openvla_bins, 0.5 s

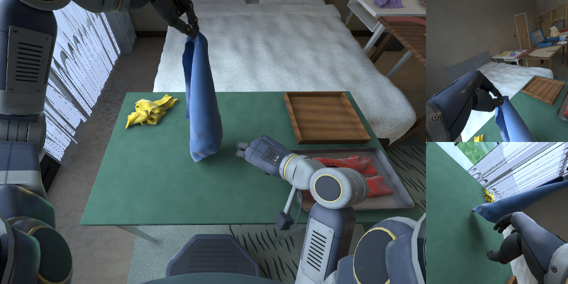R 111 51 534, 0 14 99, -81 -58 8, 50, tips 15 14 124, 23 79 125, 6 79 125, -10 40 66, -22 39 60. L -41 -227 379, 50 33 80, -39 91 -13, 0, tips 16 -39 125, 17 -52 126, 6 -45 62, -10 -43 56, -22 -42 51. Base. Head 0 57. Camera 1452, 0 -56 -83

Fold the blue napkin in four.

128 128 128 128 128 128 133 128 128 128 128 128 128 128 128 128 128 128 128 128 128 128 128 128 128 128 128 128 0 128 128 128 128 128 128 128 128 128 128 128 128 128 128 128 128 128 128 128 128
